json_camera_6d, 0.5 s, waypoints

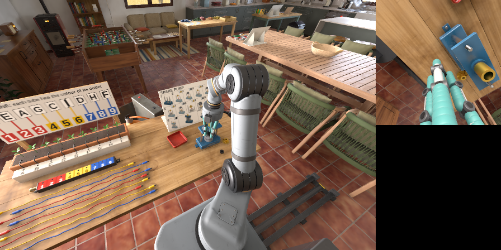R 120 47 834, 0 71 71, -54 -60 59, 26. Camera 807, 0 -71 -70
{"arm": {"position": [0.120, 0.047, 0.834], "rotation": [-0.844, 0.379, -0.381, -0.537, -0.600, 0.593], "gripper": 0.026}}

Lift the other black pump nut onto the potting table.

{"arm": {"position": [0.137, 0.147, 0.883], "rotation": [-0.966, 0.181, -0.186, -0.260, -0.678, 0.688], "gripper": 0.022}}
